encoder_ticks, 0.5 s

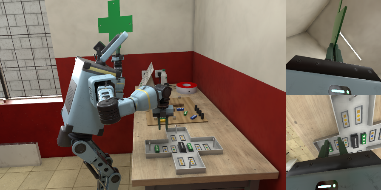R joints 112 110 -84 124 -87 95 -48, 273 -530 99, 0 -1 -100, 88 -47 0, 28. L joints 53 -11 25 137 -58 24 132, 345 343 477, 7 4 100, -87 -49 8, 4. Torso joints 441. Base. Camera -249 -1416 635, 40 86 -32, 90 -43 -5
3327,3294,1095,3457,1057,3130,1506,28,2651,1927,2329,3611,1388,2319,3545,4,441,0,0,2048

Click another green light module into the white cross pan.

3313,3051,1104,3390,1049,3128,1749,33,2650,1930,2329,3610,1388,2320,3547,0,441,0,0,2048
